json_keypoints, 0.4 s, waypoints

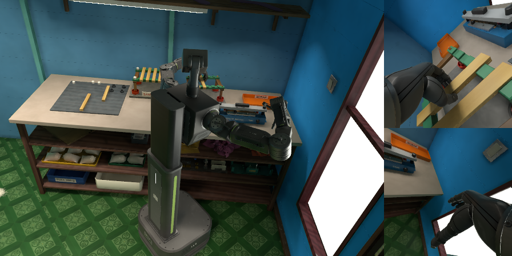R 451 -301 276, 0 0 -100, 100 0 0, 81, tips 13 -10 103, 18 89 104, 3 90 105, -11 90 102, -24 88 86. L 582 496 153, 2 -2 -100, -82 57 -3, 22, tips 13 -21 104, 18 -56 106, 3 -55 105, -11 -53 103, -23 -52 92. Base. Camera -808 -973 1184, 54 60 -59, 78 -62 8
{"right": {"points": [451.3, -300.7, 395.5, 400.7, -300.7, 275.7, 501.3, -300.8, 275.4], "thumb": [12.5, -10.4, 103.3], "index": [17.7, 89.0, 104.3], "middle": [3.3, 89.6, 105.3], "ring": [-10.5, 89.9, 102.2], "little": [-23.7, 87.8, 85.8]}, "left": {"points": [579.5, 498.1, 273.4, 565.0, 507.9, 152.8, 599.6, 483.7, 154.1], "thumb": [13.4, -20.6, 104.3], "index": [18.0, -56.0, 105.7], "middle": [3.5, -55.0, 104.9], "ring": [-10.8, -53.5, 102.9], "little": [-23.3, -51.5, 91.7]}, "base": [0.0, 0.0, 0.000]}

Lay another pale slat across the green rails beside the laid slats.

{"right": {"points": [451.2, -300.6, 395.6, 400.7, -300.6, 275.8, 501.3, -300.7, 275.5]}, "left": {"points": [579.9, 498.3, 311.3, 561.1, 511.2, 190.6, 604.4, 480.8, 192.2], "thumb": [12.9, -17.1, 104.3], "index": [18.1, -62.0, 104.7], "middle": [3.5, -61.0, 104.9], "ring": [-10.8, -62.9, 101.9], "little": [-23.3, -63.1, 91.8]}}
